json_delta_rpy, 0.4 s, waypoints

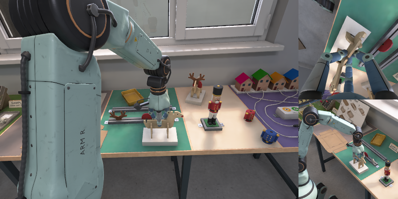R 377 -215 90, -1 -1 -100, 99 -15 0, 0, tips 0 -9 146, 5 5 145, -5 5 144. Base. Camera -144 -137 537, 84 -6 -53, -11 -99 -5

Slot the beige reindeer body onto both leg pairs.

{"arm": {"position": {"x": 0.4, "y": -0.9, "z": -1.3}, "rotation": {"roll": 0.1, "pitch": 0.1, "yaw": 0.0}, "grip": 0.08, "thumb": {"thumb_x": 0.0, "thumb_y": 12.9, "thumb_z": -7.0}, "index": {"index_x": -15.0, "index_y": -9.0, "index_z": -10.0}, "middle": {"middle_x": 14.0, "middle_y": -9.0, "middle_z": -9.9}}, "base": {"forward": 0.1, "left": 0.0, "turn_left": 0.0}}
